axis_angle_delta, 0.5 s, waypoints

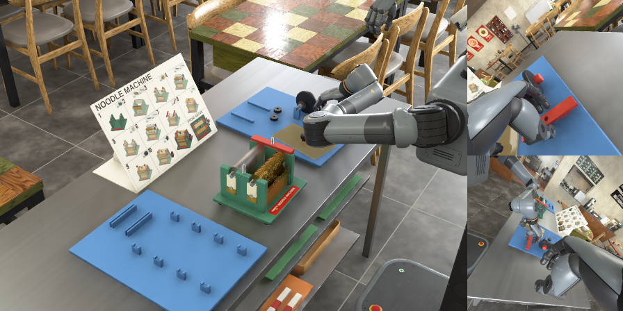R 468 -358 279, 0 -1 -100, 33 94 -1, 31, tips 17 23 123, 26 70 125, 6 70 125, -15 70 121. L 501 -80 41, -1 1 -100, -100 1 1, 34, tips 17 -22 124, 26 -72 124, 6 -72 124, -15 -72 121. Base. Camera -263 1582 1172, 47 -66 -59, -81 -58 0

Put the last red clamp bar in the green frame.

right position: 0.1 0.0 0.0; rotation: -0.25 -0.26 0.93 0.2; thumb: 0.0 0.0 0.0; index: 0.0 0.0 0.0; middle: 0.0 0.0 0.0; ring: 0.0 0.0 0.0
left position: -0.1 0.0 -0.7; rotation: -0.61 -0.37 -0.70 0.4; gripper: 2.7; thumb: 0.0 -0.7 0.0; index: -0.1 0.5 0.0; middle: 0.0 0.5 0.0; ring: 0.0 0.5 0.0
base: 0.0 0.0 0.0
